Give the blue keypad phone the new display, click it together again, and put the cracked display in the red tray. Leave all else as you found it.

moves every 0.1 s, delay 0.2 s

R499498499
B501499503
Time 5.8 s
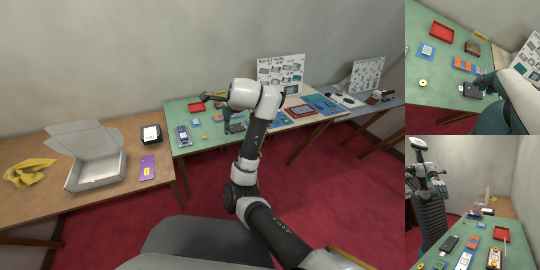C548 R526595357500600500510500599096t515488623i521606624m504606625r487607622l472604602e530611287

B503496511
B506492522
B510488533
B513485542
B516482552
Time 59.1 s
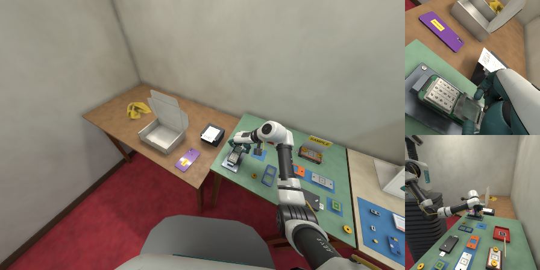C548 R548645357504600505416501554022t517521607i517571608m506545563r490543556l478542551e570619270

R499502499
R499501499500500500500t500509497
Rt500508497
Rt500509497
Rt500511497i502489496
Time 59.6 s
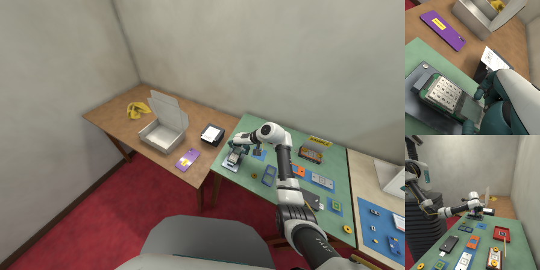C548 R547647357503600504416501554022t517521607i517571608m506545563r490543556l478542551e570620271

Rt500512496i502487495
R499501499t500515495i503485494
R499504499t500516494i503484493
R499507499t500517494i503483492
R499510499
R499512499
R499515499t501517494i503483493
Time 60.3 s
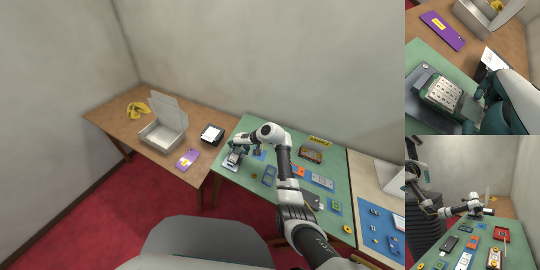C548 R547647358503600505416500554022t517521607i517571608m506545563r490543556l478542551e569620271

R499516499
R499517499
R499513500
R499506500
R499501500
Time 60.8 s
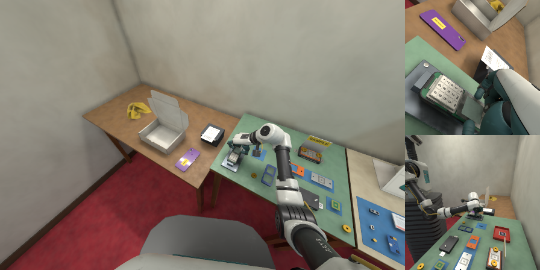C547 R547648359503600506416500554023t517521605i517572606m506545563r490543556l478542551e569620272

R499497499
R499495499
hold
Rt501513496i502487495
Rt501514495i502486494
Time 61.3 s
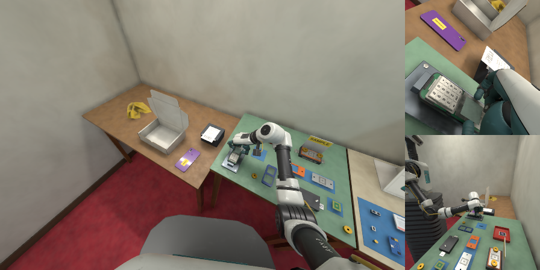C548 R547647357504600504416501554022t517521607i517571608m506545563r490543556l478542551e569620270

Rt501516494i503485493
Rt501513496i502488495
Rt500504499i500496499
Rt500499500i500501500
Rt499496500i499503500
Rt498495500i499505499
Rt499497500i499505500m500499503r500498502l501499502
Rt500499499m500499506r500498504l500499503
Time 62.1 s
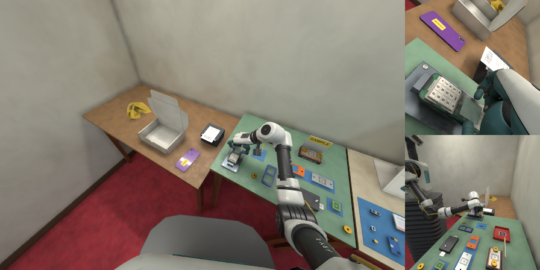C548 R547647357503600504416501554025t516519607i516572608m506545563r490543556l478542551e570620271

Ri500501500r500498507l501498506
R499497499m500500506l500499504
R502490497m500500506r500500502l500500503
R507482492r500500502l500500502
R518483482501500500500r500500502
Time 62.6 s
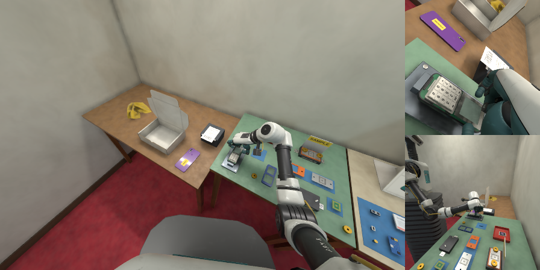C548 R548646357503600504416501554028t516517607i516576608m506544571r490541563l478540557e570619271

R529490471501500499500m500500501
R537496464502500499500r500500502l501500501
R538498463502500499500
R538499463502500499500
R537499464502500499500l500499501
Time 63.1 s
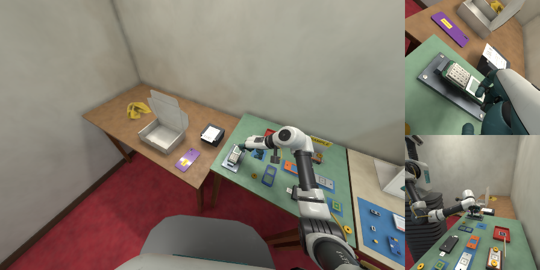C548 R563641343505600507416500554028t516517607i516576608m506544574r490541566l479540559e587617256

R536502466502500499500
R533507468502500499500
R523514477
R512518487
R504513495
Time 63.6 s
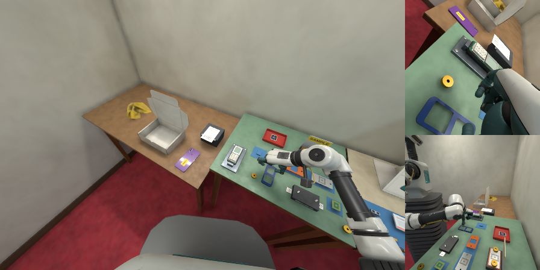C548 R579643327506599511416499554028t516517607i516576608m506544574r490541566l478539560e604608238

hold
hold
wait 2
R499499500
R499499501
R499499501
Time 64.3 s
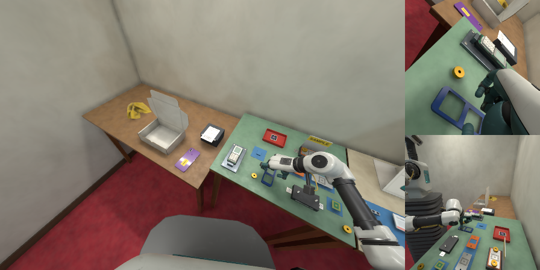C548 R581648325506599510416499554028t516517607i516576608m506544574r490541566l478539560e606606233

hold
R499499500
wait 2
R500506501t499496504i499505504
R500513501500501499500
R500516501500502499500
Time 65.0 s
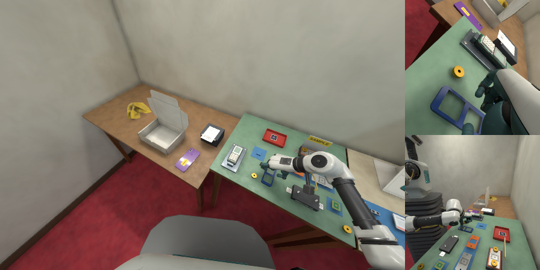C548 R582648326506599510416500554028t516517607i516576608m506544574r490541566l478539560e606606234

R500514500
R499510500
R499506500
hold
hold
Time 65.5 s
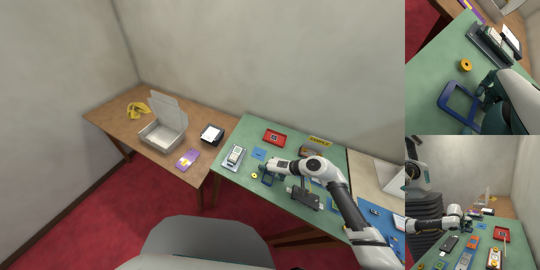C548 R582655326507599511417500555034t515513610i515580611m506544574r490541566l478539560e602610234

Rt501505496i501496497
hold
Ri501495497
Rt501504499i501496499
R499500499t500506499i500496499m500500499r500500499l501500499
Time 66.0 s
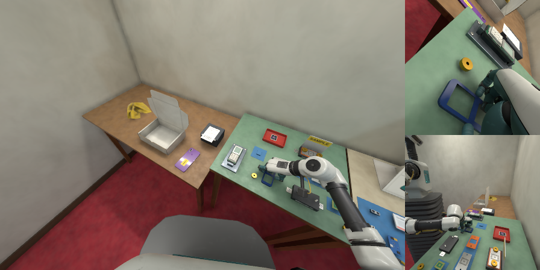C548 R582656326507599511417500555028t516517607i516577607m506544574r490541566l478539560e602610233

Rt500512497i501490497m500500497r500500497l501500497
Rt501516496i502485495
R499498500m500500497r500500497l501500497
R499496500t502516496i503484495m500500497r500500497l501501497
R499490500m500500497
R498482501t501517495m500500497r500500497l500500498
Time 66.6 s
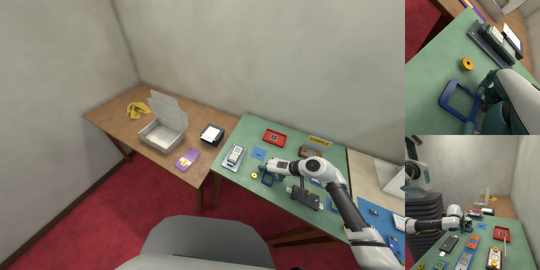C548 R582656326507599510417500555026t516519607i516576607m506544570r490540562l479539556e602610233

R493473504i502485495m500500497l500500498
R486467508m500500497r500501497l500500498
R477472514
R469483520m500500497r500501498l500501499
R461492525500499500500
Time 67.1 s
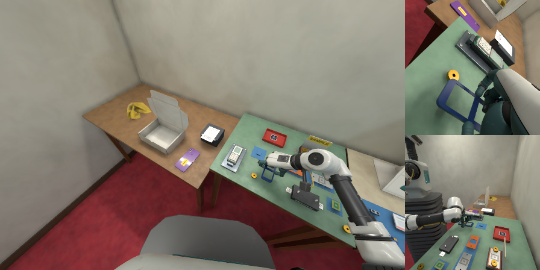C548 R578645328507599510417500555026t517519607i517576607m506544566r490541558l479540553e604608236

R458496527
R456498528500499500500m500501499r500501499l500501499
R456499528
R458499527501499500500
R462498524
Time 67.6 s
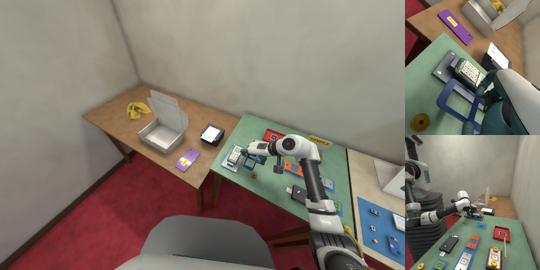C548 R558642342507599510416500554026t517519607i517576607m506544563r490542557l478541551e587619252

R472500517
R483502510500500500500
R492502504
hold
hold
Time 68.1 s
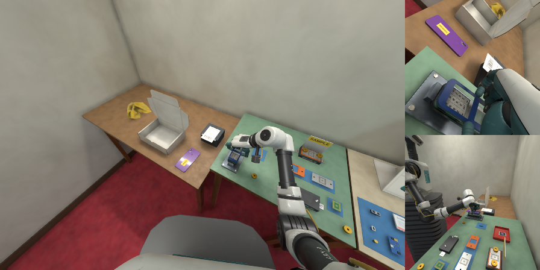C548 R544643351507599510416500554027t517519607i517576607m506545562r490542556l478541551e570623264

hold
hold
hold
R499498498
hold
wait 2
